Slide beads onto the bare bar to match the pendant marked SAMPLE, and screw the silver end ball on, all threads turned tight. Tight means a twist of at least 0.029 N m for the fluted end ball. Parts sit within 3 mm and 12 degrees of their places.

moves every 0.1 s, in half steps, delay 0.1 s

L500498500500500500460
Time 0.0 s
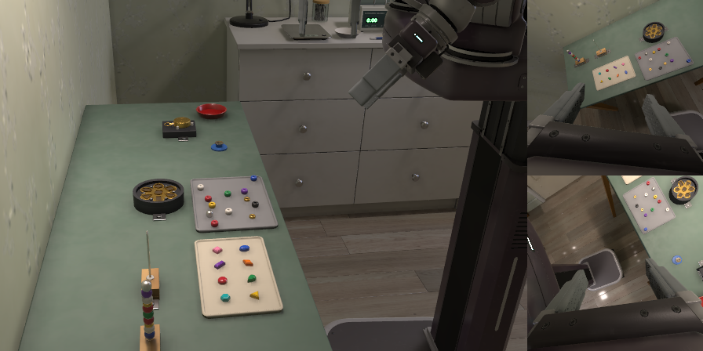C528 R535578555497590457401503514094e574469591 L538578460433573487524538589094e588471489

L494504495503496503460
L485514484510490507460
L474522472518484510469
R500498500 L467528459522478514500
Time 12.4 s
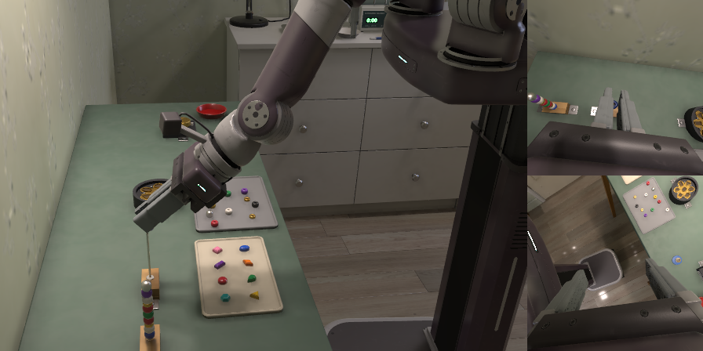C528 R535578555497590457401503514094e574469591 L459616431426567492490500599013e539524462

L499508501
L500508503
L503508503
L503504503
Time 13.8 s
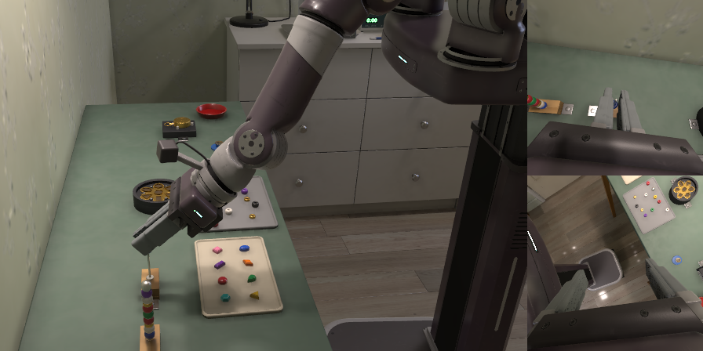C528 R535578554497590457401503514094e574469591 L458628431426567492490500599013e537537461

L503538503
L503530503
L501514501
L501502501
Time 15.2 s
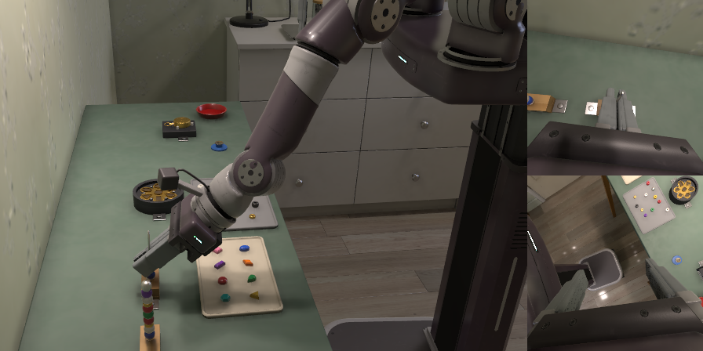C528 R535578555497590457401503514094e574469591 L458636431426566493490500599007e536543460

hold
L501494501
hold
hold
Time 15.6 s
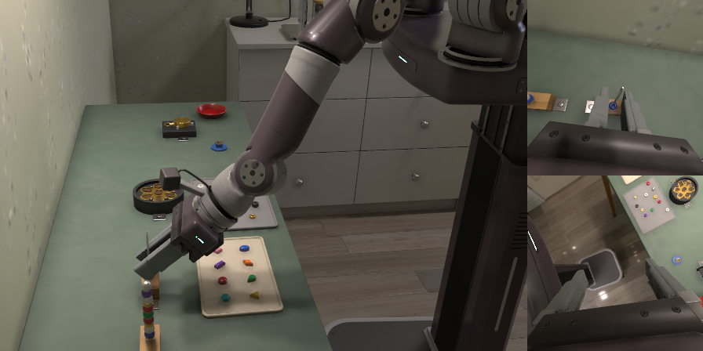C528 R535578555497590457401503514094e574469591 L459636431426567492490500599023e537543460

hold
hold
hold
L520488505
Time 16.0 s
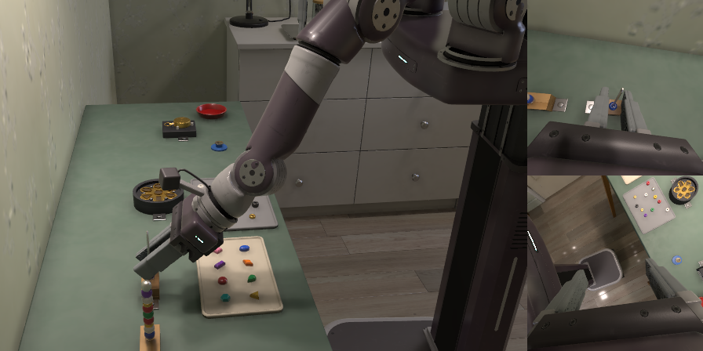C528 R535578554497590457401503514094e574469591 L459636431426567493490500599023e537543460

L540478509
L555474525499506501500
L562474545500514503500
L555482568501516501500
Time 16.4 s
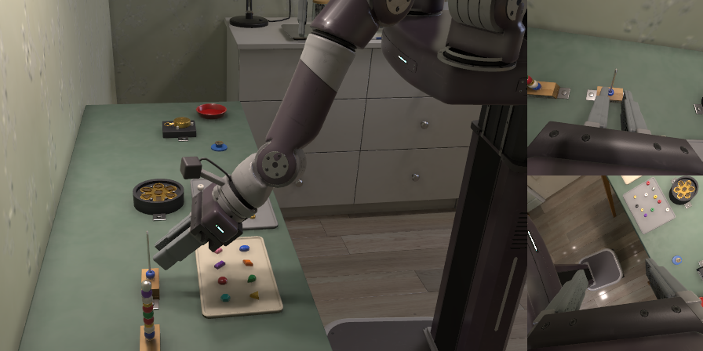C528 R535578554497590457401503514094e574469591 L469631436425566495494500600023e542535462

L544492588501516501500
L539498597501516501500
L541498598501516501500
L539498597501518501500
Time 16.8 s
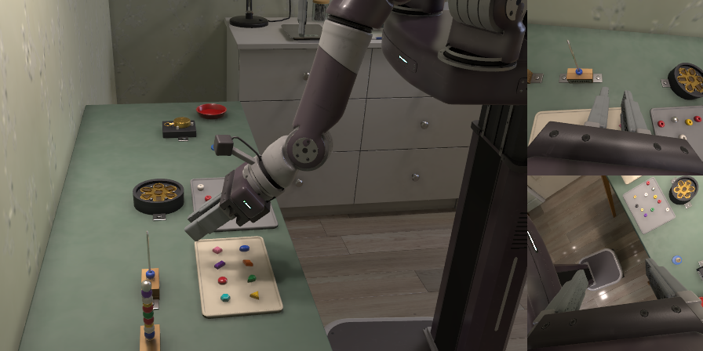C528 R535578555497590457401503514094e574469591 L477631456424565504505500600023e545530469

L539498597501518501500
L539498597500516503500
L539498594500516503500
L536504592501518501500
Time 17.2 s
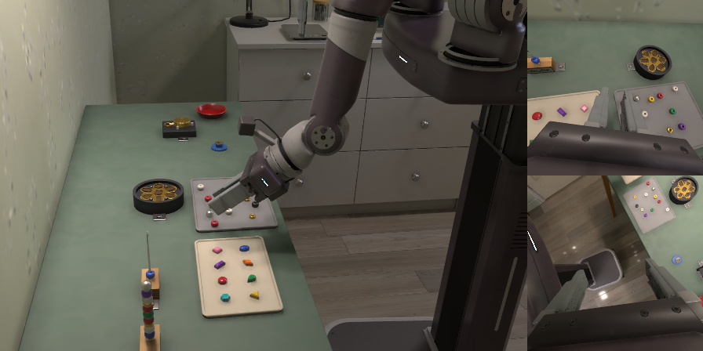C528 R535578555497590457401503514094e574469591 L484631474424564512515500599023e547528475

L528512579501516501500
L514522553501514501500
L501526525501510501500
L498518509
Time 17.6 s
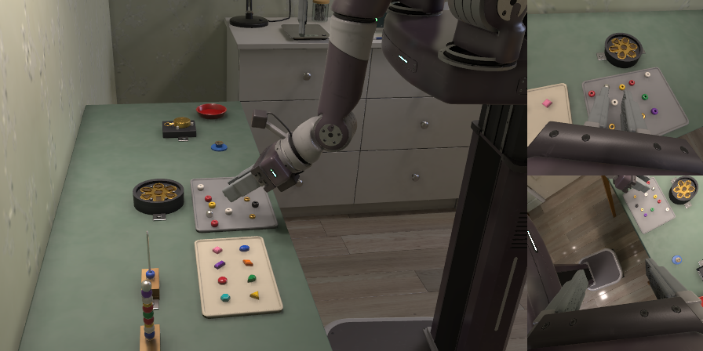C528 R535578555497590457401503514094e574469591 L488635488426564520526500596023e546531482

hold
L501498501
hold
hold
